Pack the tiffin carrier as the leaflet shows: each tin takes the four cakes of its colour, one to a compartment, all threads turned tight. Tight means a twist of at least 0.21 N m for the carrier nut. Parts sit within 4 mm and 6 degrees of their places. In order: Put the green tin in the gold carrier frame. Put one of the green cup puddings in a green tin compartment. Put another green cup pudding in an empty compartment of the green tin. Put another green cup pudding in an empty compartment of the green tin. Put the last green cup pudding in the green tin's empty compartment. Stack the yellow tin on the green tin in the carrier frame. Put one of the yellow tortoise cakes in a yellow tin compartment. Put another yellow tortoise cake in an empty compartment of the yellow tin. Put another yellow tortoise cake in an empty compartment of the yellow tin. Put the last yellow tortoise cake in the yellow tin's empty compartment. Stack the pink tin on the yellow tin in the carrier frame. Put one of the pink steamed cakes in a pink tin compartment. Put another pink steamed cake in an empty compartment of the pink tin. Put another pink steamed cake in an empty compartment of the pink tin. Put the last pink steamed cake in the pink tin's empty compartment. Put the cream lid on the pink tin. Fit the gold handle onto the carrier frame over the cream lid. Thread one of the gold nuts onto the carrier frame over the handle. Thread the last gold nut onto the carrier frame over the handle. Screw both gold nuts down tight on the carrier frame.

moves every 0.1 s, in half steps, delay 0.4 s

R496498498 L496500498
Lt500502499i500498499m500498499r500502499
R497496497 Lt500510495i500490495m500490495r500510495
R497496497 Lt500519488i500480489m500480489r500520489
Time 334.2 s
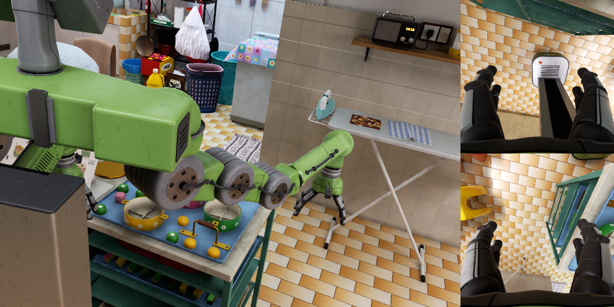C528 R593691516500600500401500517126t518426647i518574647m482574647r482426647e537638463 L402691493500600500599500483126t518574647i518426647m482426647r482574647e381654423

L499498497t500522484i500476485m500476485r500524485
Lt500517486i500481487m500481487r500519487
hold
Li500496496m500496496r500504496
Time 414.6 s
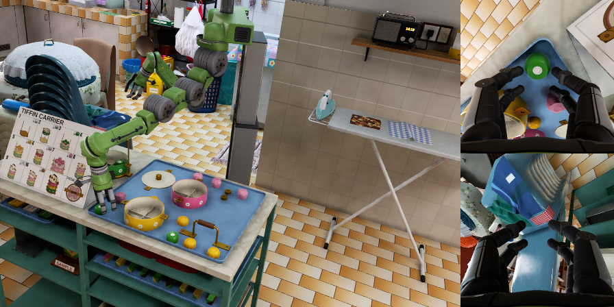C528 R382709791448585508540533414035t518474647i518525646m482525646r482474646e475703778 L410735561511599506452500588041t519529647i518471647m482471646r482529647e449656618

Li500510498m500500498r500499498
Lt500491498i500511498m500503499r500497499
hold
hold
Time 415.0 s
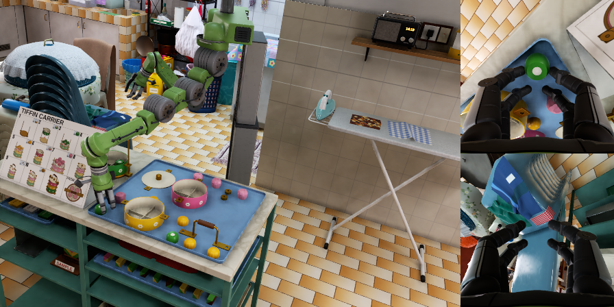C528 R383709791448585508540533414035t518474647i518525646m482525646r482474646e475703778 L410735561511599505452500588036t519526647i518474647m482483646r482516647e449656618

L502498501
hold
L501490503
L503478503
L503452503
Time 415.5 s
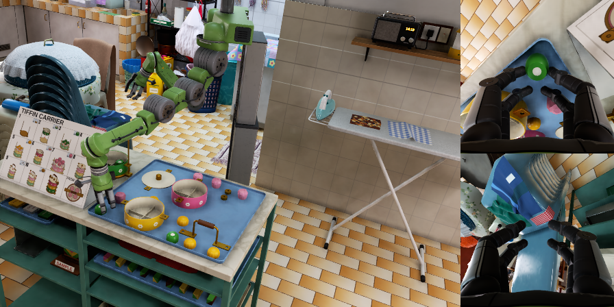C528 R382709791448585508540533414035t518474647i518525646m482525646r482474646e475703778 L410735561511599505452500588032t519524647i518475647m482485644r482514644e449656618

L503424503
L500398504
L497382507500498500500
L491374511501494503500
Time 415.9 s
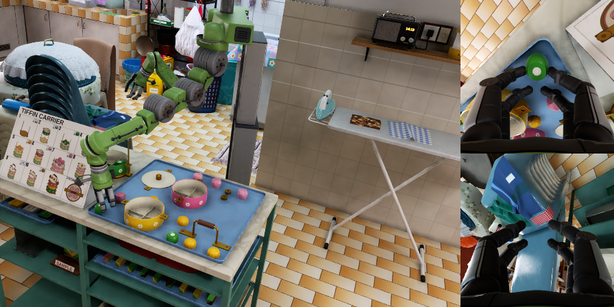C528 R382709791448585508540533414035t518474647i518525646m482525646r482474646e475703778 L410732561511599506453500588031t519523647i518476647m482485644r482514644e449656618

L485372515501492503500e492444503
L480372522498490504500e489446506
L473374527498488504500
L466380533498486505500
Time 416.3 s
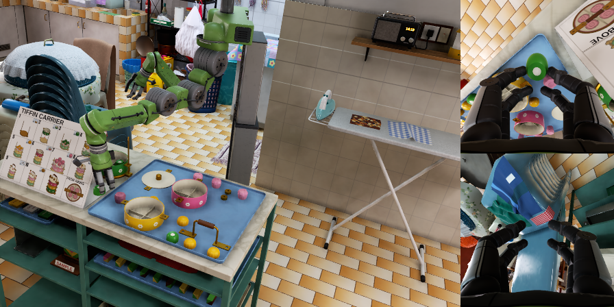C528 R383709791448585508540533414035t518474647i518525646m482525646r482474646e475703778 L409711562510599505451501587030t519523647i518476647m482485644r482514644e450649620

L455388542495482507500
L442402553494474508500
L426426568495468507500
L417450579498464504500
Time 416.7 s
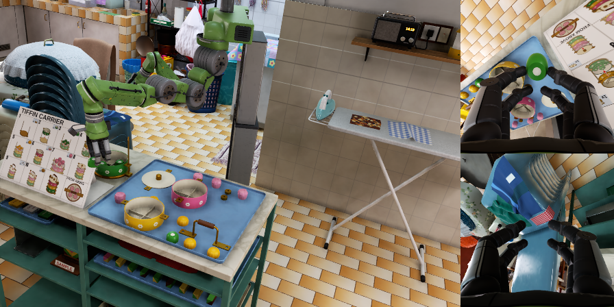C528 R382709791448585508540533414035t518474647i518525646m482525646r482474646e476702778 L404685566506600504445500583030t519522647i518476647m482485644r482514644e449638622

L415468585499462502500
L417482590500460500500
L419490595500460500500
L425494600500460500500
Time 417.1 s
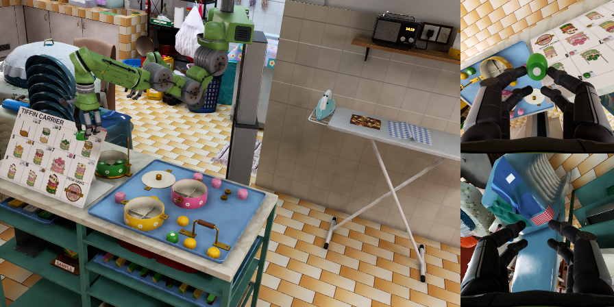C528 R383709791448585508540533414035t518474647i518525646m482525646r482474646e476702778 L390667578501600500429501571030t519522647i518476647m482485644r482514644e444628628

L430496605501458503500e459502548
Re493506501 L436496610501458503500e464498552
L444498613500458500500e465496555
L449500615500458500500e469502556
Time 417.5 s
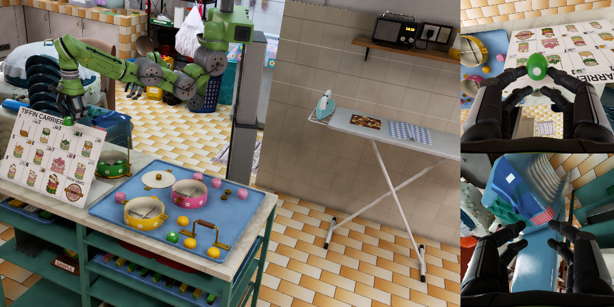C528 R382709791448585508540533414035t518474647i518525646m482525646r482474646e476702778 L371664597501600500412501547030t519522647i518476647m482485644r482514644e433626636

L455506618499460502500e472506558
L462522616501460503500e479518557
L470540612502462501500e482530555
Re496500500 L474554609504464500500e486542551
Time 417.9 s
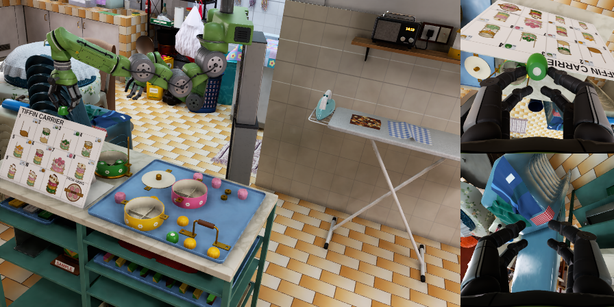C528 R382709791448585508540533414035t518474647i518525646m482525646r482474646e475703778 L357664620501600500402501517030t519522647i518477647m482485644r482514644e425626647

Re497496501 L477560606508466501500e489548545
Re500494500 L480558600512468503500e494554539
Re500496500 L485554589515470506500e495560531
L490540572513476506500
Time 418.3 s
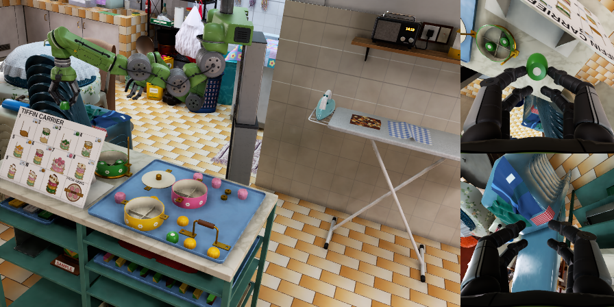C528 R382709792448585508540533414035t518474647i518525646m482525646r482474646e475703778 L349670644501600500401501489030t519522647i518477647m482485644r482514644e421629659

L497526547509484504500
L499512526505492502500
L501504507
hold
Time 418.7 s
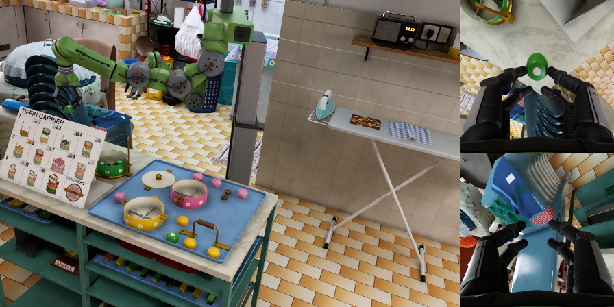C528 R382709792448585508540533414035t518474647i518525646m482525646r482474646e476703778 L344682665497600508406500467030t519522647i518477647m482485644r482514644e419640668

hold
hold
hold
hold
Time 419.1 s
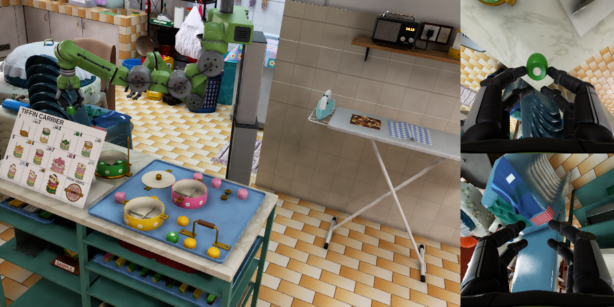C528 R382709792448585508540533414035t518474647i518525646m482525646r482474646e476703778 L343685670496599511408500462030t519522647i518477647m482485644r482514644e419645670

L504494500
L505494498
hold
L503498499500498500500
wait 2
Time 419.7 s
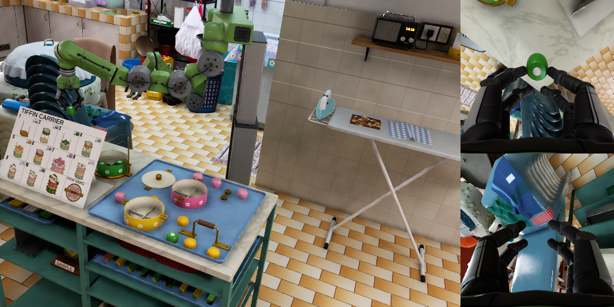C528 R382709792448585508540533414035t518474647i518525646m482525646r482474646e476703778 L343685670496599511408500462030t519522647i518477647m482485644r482514644e420645670

B497501500
B488505500
B475511500
B462517500
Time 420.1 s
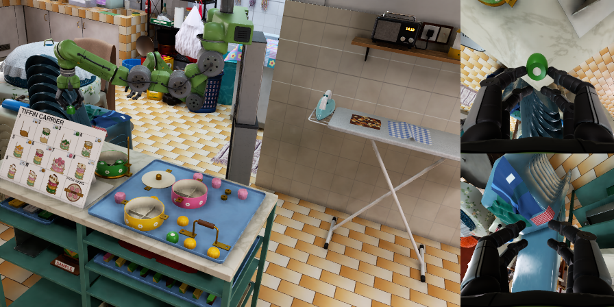C528 R382709792448585508540533414035t518474647i518525646m482525646r482474646e476703778 L343685669496599511408500461030t519522647i518477647m482485644r482514644e420645670

B452521500
L517492492 B446523500
B444524499
B446524499
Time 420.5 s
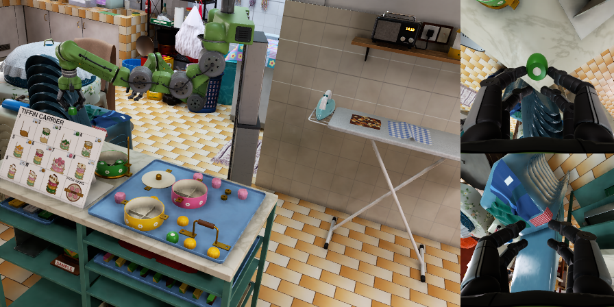C528 R386710790449586508540532414035t518474647i518525646m482525646r482474646e481703776 L346685668496599511408501461030t519522647i518477647m482485644r482514644e425645668

B451521500
B459517500
B470513500
B483508500
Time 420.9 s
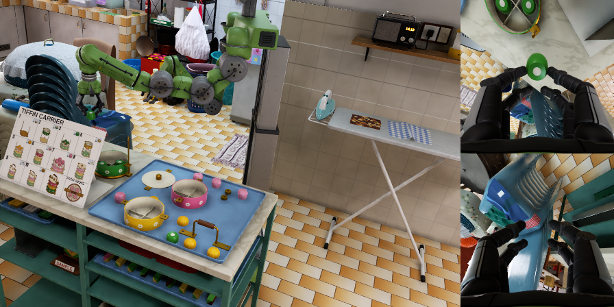C528 R411708780448585508540533414035t518474647i518525646m482525646r482474646e503703767 L371684658495599511408500461030t519522647i518477647m482485644r482514644e447645658

hold
hold
hold
hold
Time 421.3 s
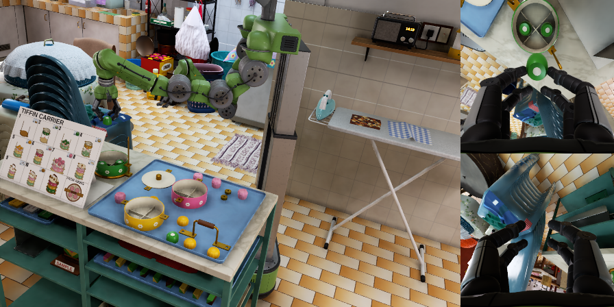C528 R428709772448585509540533414035t518474647i518525646m482525646r482474646e520703759 L389684650495599511408500461030t519522647i518477647m482485644r482514644e464645651

hold
hold
hold
hold
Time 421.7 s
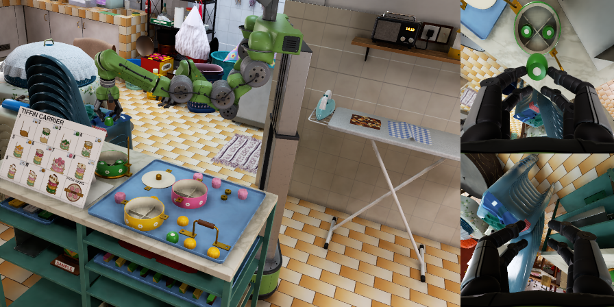C528 R428709772448585508540533414035t518474647i518525646m482525646r482474646e522703758 L389685650496599511408501461030t519522647i518477647m482485644r482514644e466645650

hold
hold
hold
hold
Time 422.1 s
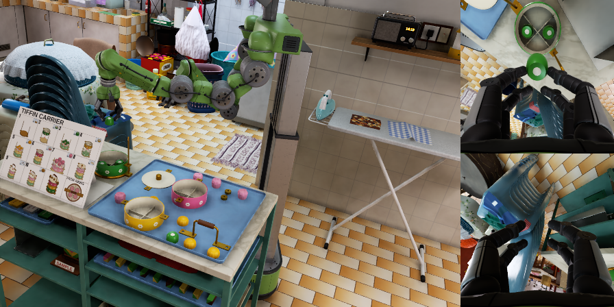C528 R430709772448585508540533414035t518474647i518525646m482525646r482474646e522703758 L390684650495599511408500461030t519522647i518477647m482485644r482514644e466645650

hold
hold
Lt500495499i500510497
L502504501
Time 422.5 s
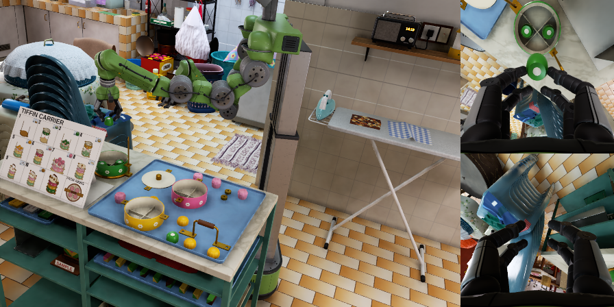C528 R429709772448585508540533414035t518474647i518525646m482525646r482474646e522703758 L389685650496599511408500461030t519522647i518477647m482485644r482514644e466645650

L504516502
L503536503
L502564505
L501590507
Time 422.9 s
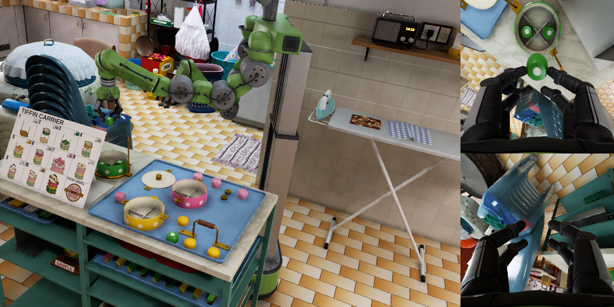C528 R429709772448585508540533414035t518474647i518525646m482525646r482474646e522703758 L390684650496599511408500461030t519523647i518477647m482485644r482514644e466645650

L502610505
L504616502
L504610500
L503596499
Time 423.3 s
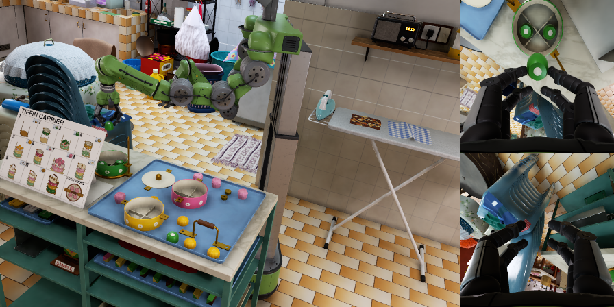C528 R429709772448585508540533414035t518474647i518525646m482525646r482474646e522703758 L389693651496599511408500461030t519523647i518477646m482485644r482514644e467650651

L503578499
L505560498
L503542497
L503528497t500496499i500505499
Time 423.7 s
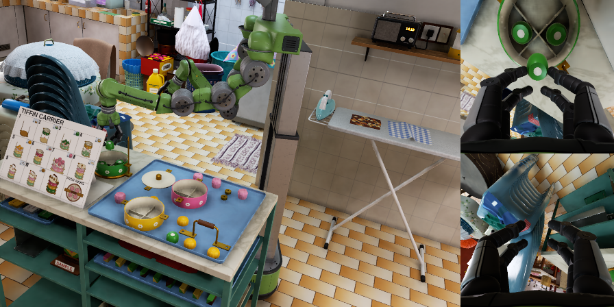C528 R429709772448585508540533414035t518474647i518525646m482525646r482474646e522703758 L389717651497599511408501461030t519523647i518477646m482485644r482514644e469661651

L503512499t500499500i500501500
Lt500501500i500499500m500499500r500501500
L503498499t500502500i500499500m500498500r500502500
Lt500502500i500498500m500497500r500503500
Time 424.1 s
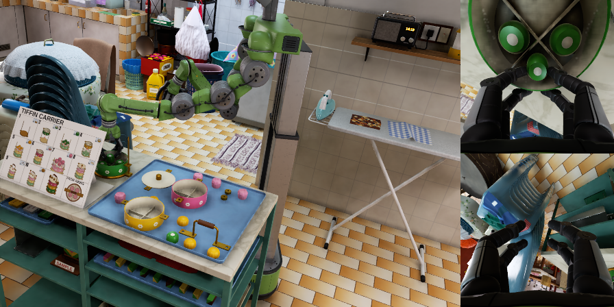C528 R429709772448585508540533414035t518474647i518525646m482525646r482474646e522703758 L390731651496599511408501461030t519523647i518477646m482485644r482514644e469664651

Lt500503500i500498500m500497500r500503500
Lt500504500i500495500m500492501r500509501
Lt500502500m500491502r500510502
Li500498500
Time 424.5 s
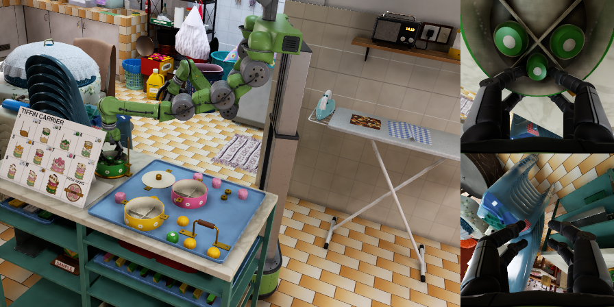C528 R429709772448585508540533414035t518474647i518525646m482525646r482474646e522703758 L390733651496599511408500461034t519525647i518475647m482484644r482515644e469665651

Lt500500499i500501499m500495501r500505501
hold
Li500501500r500502500
hold
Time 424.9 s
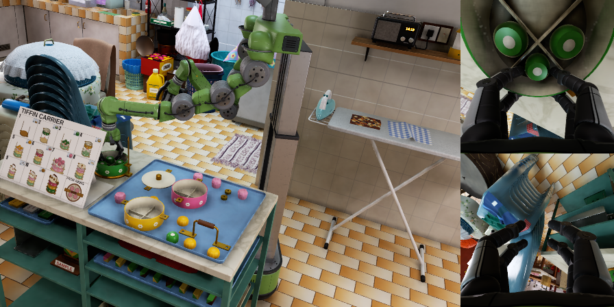C528 R429709772448585508540533414035t518474647i518525646m482525646r482474646e522703758 L390733651496599511408500461041t519528647i518471647m482476646r482524646e469665651

hold
L504490500t500501500i500498500m500498500r500502500
L504480500
L502462501
L502440501t500503500i500497500m500497500r500503500
L502412501m500497500
L504392500500500500500
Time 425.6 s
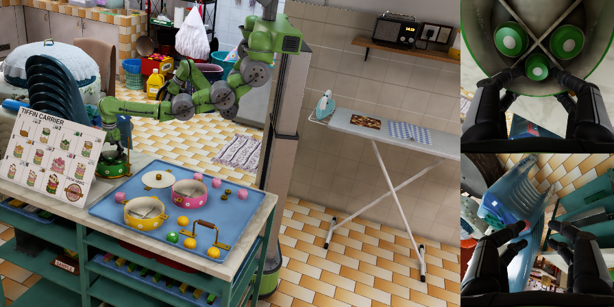C528 R429709772448585508540533414035t518474647i518525646m482525646r482474646e522703758 L390732651496599511408500461041t519529646i518472647m482472646r482528646e470665651

L503378499
L506376496
L514380482501492498500
L528394462501480498500
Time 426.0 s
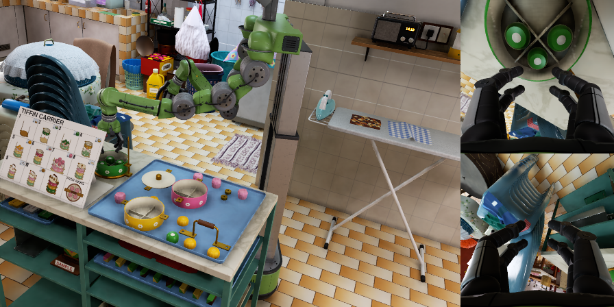C528 R429709772448585508540533414035t518474647i518525646m482525646r482474646e522703758 L390720651495599511408500461046t519531646i518469647m482469646r482531646e470663651

Re498500499 L547422433501466498500e526462470
Re497500501 L562450409501456498500e545468463
Re497500501 L571468398499450497500e555470461
Re498500499 L572472396499450497500e556468463
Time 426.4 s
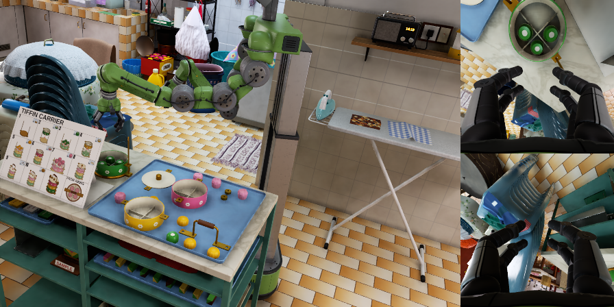C528 R429709772448585508540533414035t518474647i518525646m482525646r482474646e522703758 L391695649494599511409499459048t519532646i518468647m482468646r482532646e468654650

Re498500499 L569476397502448496500e553470464
L569480397502448496500e547478464
L570492395499448497500e542496464
L570506395499448497500e541506466
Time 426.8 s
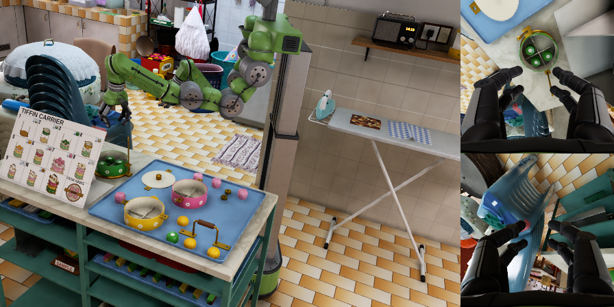C528 R429709772448585508540533414035t518474647i518525646m482525646r482474646e522703758 L402682632491599509425499434048t519532646i518468647m482468646r482532646e478648643

L569526399499450497500e538516469
L568540401499452497500e537526470
L566550405500452500500e534534471
Re493502501 L565550406500452500500e529540469
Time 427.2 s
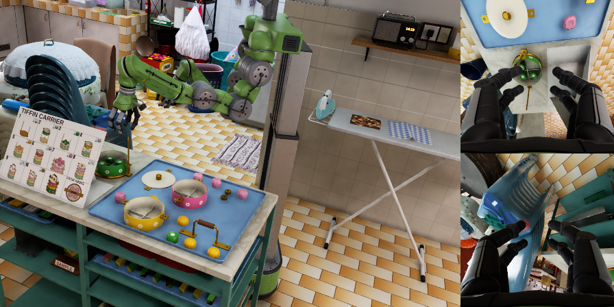C528 R429709772448585508540533414035t518474647i518525646m482525646r482474646e522702758 L416678610488599506455500411048t519532646i518468647m482468646r482532646e489645635

Re497498501 L564550406498452499500e524540469
L563550407498452499500
L565552406498452499500
L565548406498452499500
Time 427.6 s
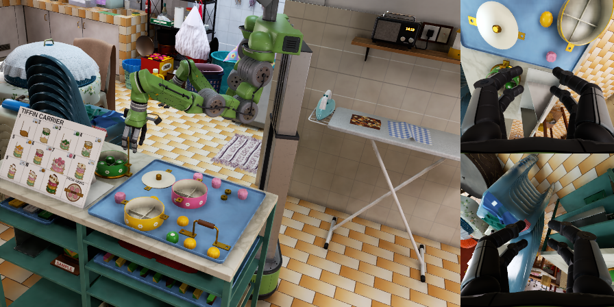C528 R429709772448585508540533414035t518474647i518525646m482525646r482474646e522703759 L430686589487599502490500401048t519532646i518468647m482468646r482532646e498650629

L565548406498452499500
L563548407498454499500
L563550407498454499500
L563548407497452501500
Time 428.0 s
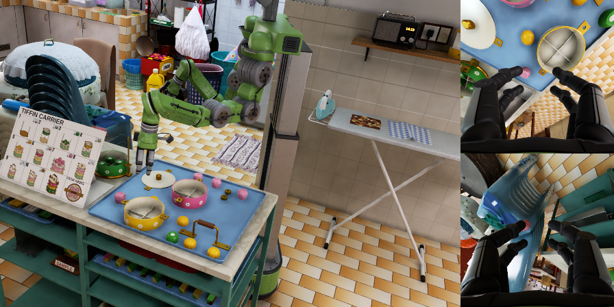C528 R429709772448585508540533414035t518474647i518525646m482525646r482474646e522703758 L444697568488599497525500403048t519532646i518468647m482468646r482532646e504658622

L562548409497452501500
L558546412497456501500
L549542428498464499500
L539534447498472499500
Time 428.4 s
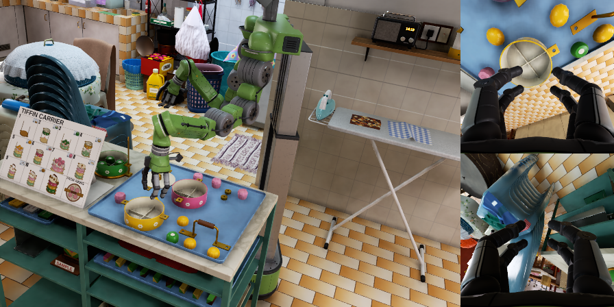C528 R429709772448585508540533414035t518474647i518525646m482525646r482474646e522703758 L457708548491599494557500418048t519532646i518468647m482468646r482532646e507663612

L527524464497480501500
L516516479497488501500
L509508489497494501500
L504504495
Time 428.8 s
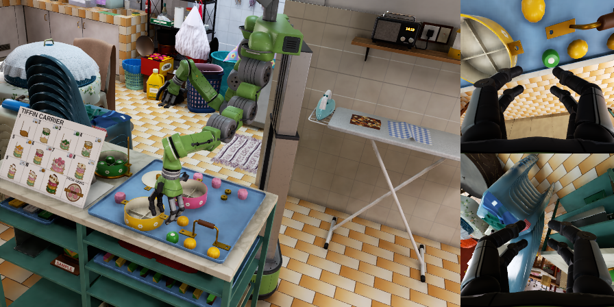C528 R429709772448585508540533414035t518474647i518525646m482525646r482474646e522703759 L469719529493599492580500440048t519532646i518468647m482468646r482532646e510664602

L503498499498498499500
hold
L501498503
hold
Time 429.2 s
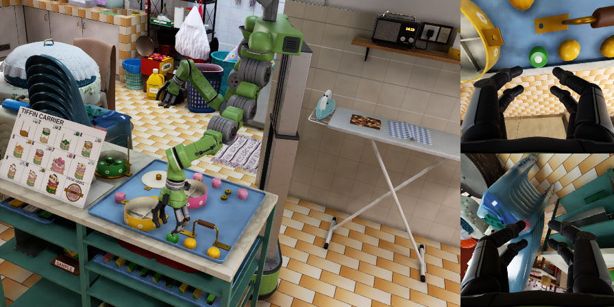C528 R429709772448585508540533414035t518474647i518525646m482525646r482474646e522703759 L473723523494599490586500449048t519532646i518468647m482468646r482532646e511664599

hold
hold
hold
hold
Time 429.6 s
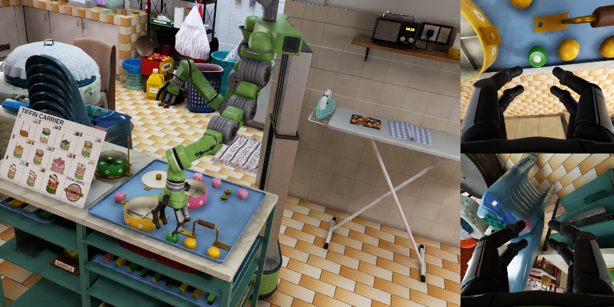C528 R429709772448585508540533414035t518474647i518525646m482525646r482474646e522703759 L473724523495599490586499450048t519532646i518468647m482468646r482532646e511664599

L501498503
hold
L501496503
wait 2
L503508503
L502520505499500502500
L502536505
L501544503
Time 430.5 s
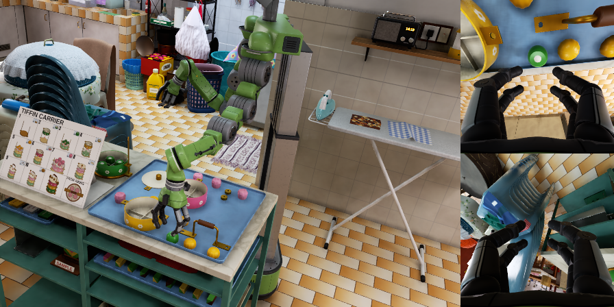C528 R429709772448585508540533414035t518474647i518525646m482525646r482474646e522703759 L473723523495599490586499450048t519532646i518468647m482468646r482532646e511664599

L501540503
L501526503t500498500i500503500m500503500r500498500
L503514503t500492500i500508500m500508500r500492500
L503506503t500489500i500512500m500512500r500488500
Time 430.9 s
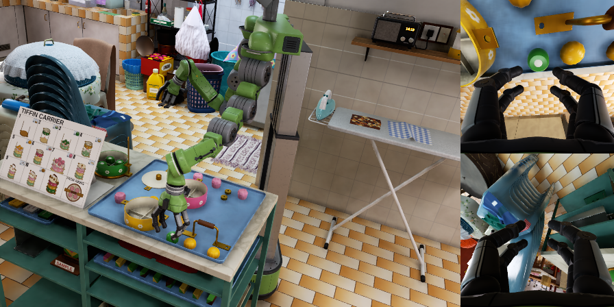C528 R429709772448585508540533414035t518474647i518525646m482525646r482474646e522703759 L473729523494599489586500450048t519532646i518468647m482468646r482532646e511666599

Lt500489500i500512500m500512500r500488500
Lt500499500i500502500
Lt500497499i500507498m500502499r500498499
Lt500495497i500509496m500502498r500498498
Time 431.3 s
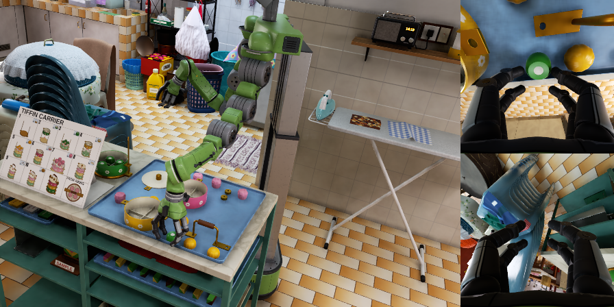C528 R429709772448585508540533414035t518474647i518525646m482525646r482474646e522703759 L473735523494599489586500450038t519527646i518473647m482473646r482527646e511667599

Lt500494498
Lt500491498i500511497m500504499r500496499
Li500510498
hold
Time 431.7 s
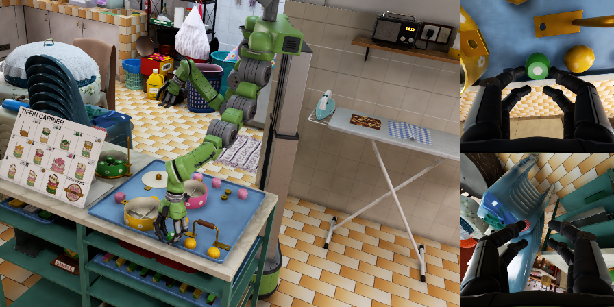C528 R429709772448585508540533414035t518474647i518525646m482525646r482474646e522703759 L473735523494599489586500450035t519526647i518475647m482482646r482518646e511668599

L502496501
L501484503
L499466506
L492438514500498500500
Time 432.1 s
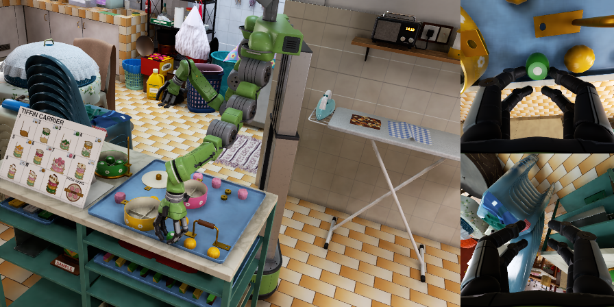C528 R429709772448585508540533414035t518474647i518525646m482525646r482474646e522703759 L473735523494599489586500450032t519524646i518476647m482486644r482515645e511668599

L483416528500492500500
L466410553500486500500
L449418576502482501500
L439426589503478499500
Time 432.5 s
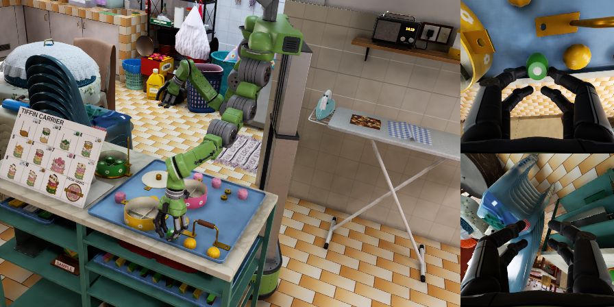C528 R429709772448585509540533414035t518474647i518525646m482525646r482474646e522703759 L473731524494599489586500450031t519523646i518476647m482486644r482514644e511667600

L435434594503474499500
L434440595503474499500
L434440595503476499500
L434440595503476499500
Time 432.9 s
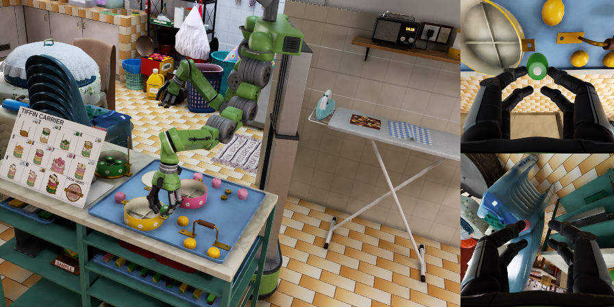C528 R429709772448585509540533414035t518474647i518525646m482525646r482474646e522703759 L464713536494599488591500459030t519523646i518476647m482486644r482514644e509666606

L433440597501474498500
L433440597500474500500e462460538
Re504494500 L433438597502474501500e465444539
Re500500500 L434440595502476501500e465430539
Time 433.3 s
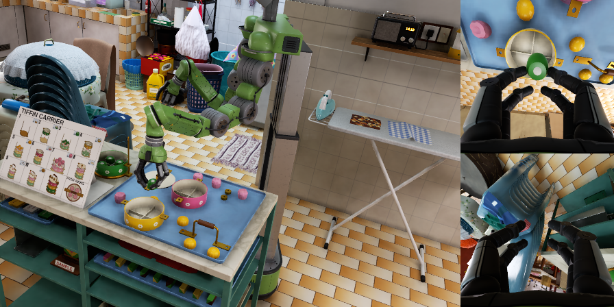C528 R429709772448585509540533414035t518474647i518525646m482525646r482474646e522703758 L450700556497599488597500477030t519523646i518477647m482486644r482514644e503664616

Re497506501 L436440596502476501500e465424539
Re494502499 L436438596502476501500e462428538
L436440596500474500500
L433450597500474500500
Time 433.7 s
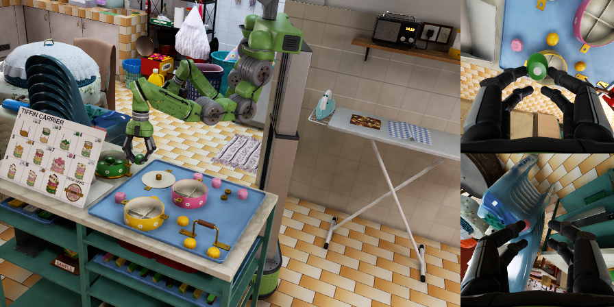C528 R429709772448585509540533414035t518474647i518525646m482525646r482474646e522702758 L435688576499599487600500496030t519523646i518477647m482486644r482514644e495656624

L432464599502474501500
L433496597502476501500
L438528591502478501500e452508535
L450546574501480503500e463520530
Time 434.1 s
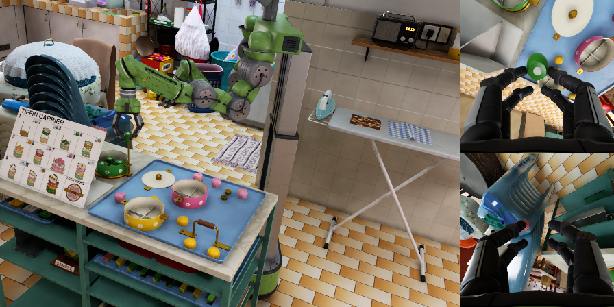C528 R429709772448585509540533414035t518474647i518525646m482525646r482474646e522703758 L421676596502599487599500514030t519523646i518477647m482486644r482514644e487642633

Re493502501 L464546556501484503500e474524524
L477536538501490503500e482516516
L486524522
L494514513499498502500
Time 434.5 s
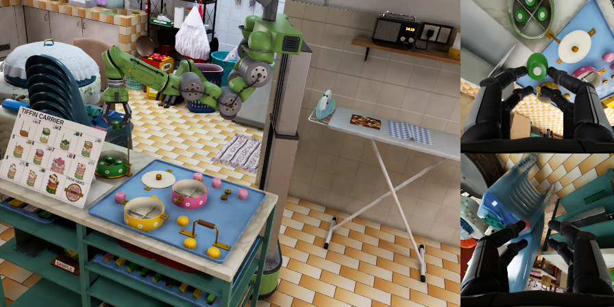C528 R429709772448585508540533414035t518474647i518525646m482525646r482474646e522703758 L406677616505599488595499532030t519523646i518477647m482486644r482514644e476638640

L499506506
L501502503
hold
hold
